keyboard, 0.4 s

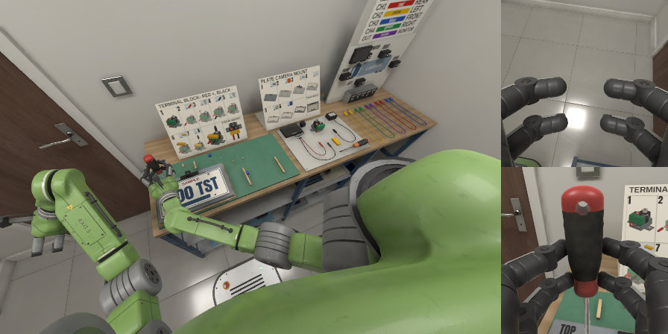R -370 542 367, -57 6 82, 82 1 57, 25, tips 18 -20 146, 18 21 147, -18 18 146, -18 -16 146. L -616 543 103, -60 71 -37, -52 0 85, 30, tips 18 23 130, 18 -23 131, -18 -23 130, -18 23 130. Base. Camera 759, 0 82 57, 100 0 0

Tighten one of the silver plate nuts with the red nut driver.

R> a2 r1 s1 e14 x15
